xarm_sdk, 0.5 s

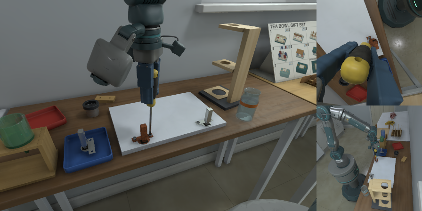R 445 32 151, 1 0 -100, -67 74 -1, 27. Base. Camera 88 210 378, 73 -43 -53, -50 -86 1
arm.set_servo_cartesian([444.6, 32.3, 150.6, -179.6, 0.3, -138.0])
arm.set_gripper_position(251)
base.move(0.0, 0.0, 0.0)

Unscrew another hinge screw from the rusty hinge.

arm.set_servo_cartesian([440.6, 30.6, 147.6, -180.1, 0.0, -67.9])
arm.set_gripper_position(175)
base.move(0.1, -0.1, 0.0)
